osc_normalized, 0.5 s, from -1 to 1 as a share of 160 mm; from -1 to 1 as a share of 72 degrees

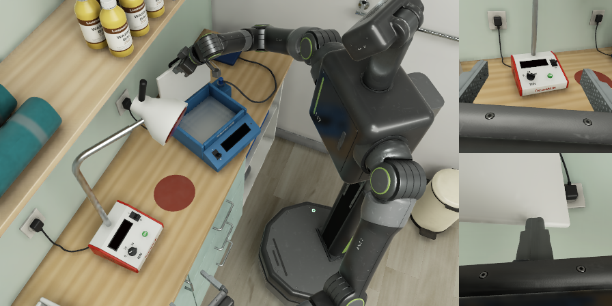R 497 -475 356, 52 -40 -75, 61 79 -1, 0. L 625 259 251, 54 -84 -7, -84 -54 -5, 110. Camera 602 582 1425, -15 -52 -84, -96 27 0

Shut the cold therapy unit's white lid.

[0.332, -0.220, 0.039, 0.004, 0.004, -0.003, 1.00, -0.002, 0.000, 0.001, 0.000, 0.000, 0.000, -1.00]
